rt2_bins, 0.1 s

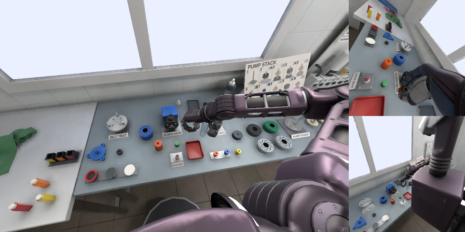R 386 -180 148, 0 0 -100, 72 69 0, 13, tips 13 26 104, 20 50 105, 5 52 105, -8 35 48, -18 34 44. Base. Head -18 52. Camera 121 -27 619, 59 -19 -79, -31 -95 0

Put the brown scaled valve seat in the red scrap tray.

0 119 125 117 129 128 121 255 128 128 128 128 128 128 128 128 128 128 128 128 128 128 128 128 128 128 128 128
